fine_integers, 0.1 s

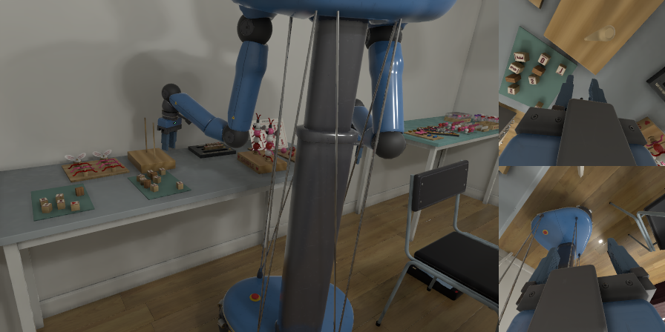R 219 -216 93, 0 0 -100, 0 -100 0, 94. L 281 531 112, 7 8 -99, 84 -54 1, 32. Base. Camera -1047 319 512, 94 -9 -34, -8 -100 6
21946,-21553,9279,-31396,4,-24,9400,28123,53058,11186,-27176,-14824,-1527,3210,0,0,0

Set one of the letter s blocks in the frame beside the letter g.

21957,-21558,9274,-31399,3,-23,9400,21856,55889,10985,-28215,-12023,-1204,3210,5,8,-1
